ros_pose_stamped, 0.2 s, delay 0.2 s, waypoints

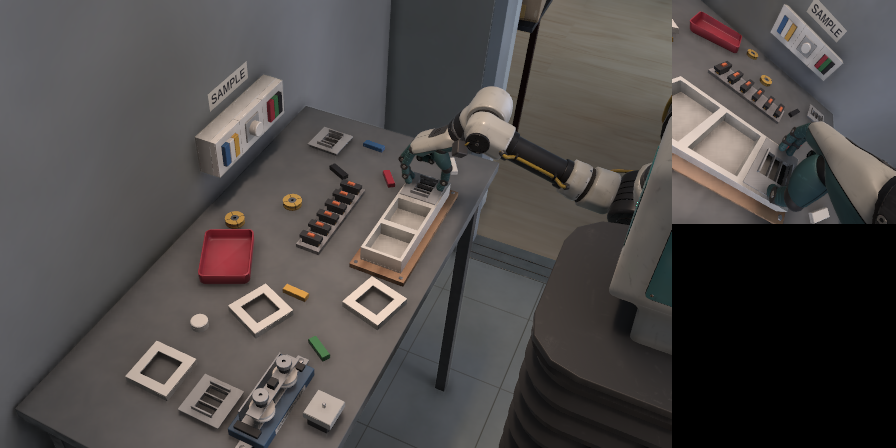R 464 -338 68, 0 0 -100, 100 0 0, 51, tips 15 14 124, 24 80 125, 6 81 125, -10 40 66, -22 39 60. Base. Camera 89 791 1042, 33 -65 -68, -89 -46 0
pose: {position: {x: 0.4636, y: -0.3382, z: 0.0683}, orientation: {x: 0.707, y: 0.707, z: 0.001, w: 0.002}}
gripper: {position: 0.0511}
thumb: {thumb_x: 0.0152, thumb_y: 0.0142, thumb_z: 0.1243}
index: {index_x: 0.0235, index_y: 0.0799, index_z: 0.1253}
middle: {middle_x: 0.0060, middle_y: 0.0807, middle_z: 0.1248}
ring: {ring_x: -0.0099, ring_y: 0.0403, ring_z: 0.0659}
little: {little_x: -0.0217, little_y: 0.0389, little_z: 0.0596}
base: {forward: 0.0000, left: 0.0000, turn_left: 0.000}

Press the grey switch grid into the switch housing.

pose: {position: {x: 0.4634, y: -0.3385, z: 0.0653}, orientation: {x: 0.707, y: 0.707, z: 0.001, w: 0.002}}
gripper: {position: 0.0525}
thumb: {thumb_x: 0.0153, thumb_y: 0.0132, thumb_z: 0.1243}
index: {index_x: 0.0235, index_y: 0.0804, index_z: 0.1254}
middle: {middle_x: 0.0060, middle_y: 0.0813, middle_z: 0.1248}
ring: {ring_x: -0.0097, ring_y: 0.0403, ring_z: 0.0653}
little: {little_x: -0.0216, little_y: 0.0389, little_z: 0.0599}
base: {forward: -0.0001, left: 0.0001, turn_left: 0.000}
